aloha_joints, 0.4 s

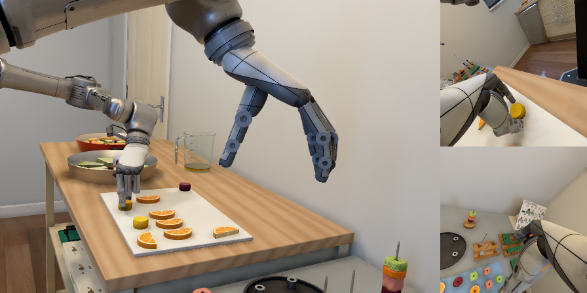R joints -5 95 25 89 -110 83 -139, 502 -663 272, 0 0 -100, 71 -71 0, 104, tips 9 -10 133, 25 112 135, 7 113 135, -11 113 131. L joints 73 33 -74 110 97 -56 -34, 483 -80 36, 0 0 -100, 46 89 0, 24, tips 14 -23 134, 16 -79 136, 7 -47 80, -11 -43 71. Torso joints 714. Base. Camera 187 -1065 385, 49 85 -19, 87 -49 7
[1.270, 0.582, -1.297, 1.923, 1.698, -0.979, -0.592, 0.23, 0.014, -0.023, 0.134, 0.016, -0.079, 0.136, 0.007, -0.047, 0.080, -0.011, -0.043, 0.071, -0.085, 1.658, 0.439, 1.547, -1.922, 1.443, -2.420, 1.00, 0.009, -0.010, 0.133, 0.025, 0.112, 0.135, 0.007, 0.113, 0.135, -0.011, 0.113, 0.131, 0.714, 0.000, 0.000, 0.000]

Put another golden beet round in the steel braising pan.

[1.264, 0.578, -1.315, 1.916, 1.687, -0.963, -0.599, 0.13, 0.016, -0.029, 0.134, 0.016, -0.070, 0.136, 0.006, -0.047, 0.080, -0.011, -0.043, 0.071, -0.085, 1.657, 0.438, 1.548, -1.923, 1.442, -2.419, 1.00, 0.009, -0.010, 0.133, 0.025, 0.112, 0.135, 0.007, 0.113, 0.135, -0.011, 0.113, 0.131, 0.715, 0.000, 0.000, 0.000]
